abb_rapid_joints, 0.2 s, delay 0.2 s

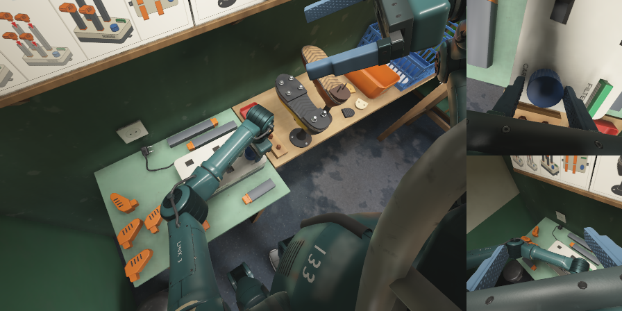R joints 92 43 -33 124 -83 84 32, 359 -76 594, 47 72 -51, 83 -56 -4, 110. L joints 56 -3 -73 69 -129 93 166, 444 -78 88, 1 0 -100, 99 15 1, 56. Torso joints 485. Base. Camera 169 149 797, 37 -21 -90, -45 -89 2
T_ROB_R: MoveAbsJ [91.9,43.4,-33.5,124.3,-82.5,83.7,32.1], vmax, fine, tool0;
T_ROB_R: g_MoveTo 110.0;
T_ROB_L: MoveAbsJ [55.9,-3.4,-73.4,69.5,-129.1,93.0,165.5], vmax, fine, tool0;
T_ROB_L: g_MoveTo 55.8;
Set_torso [485.2];
Set_base [0.0,0.0,0.0];

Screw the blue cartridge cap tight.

T_ROB_L: MoveAbsJ [55.9,-3.5,-73.5,69.4,-129.0,93.0,165.4], vmax, fine, tool0;
T_ROB_L: g_MoveTo 31.8;
Set_base [-0.1,-0.2,0.0];
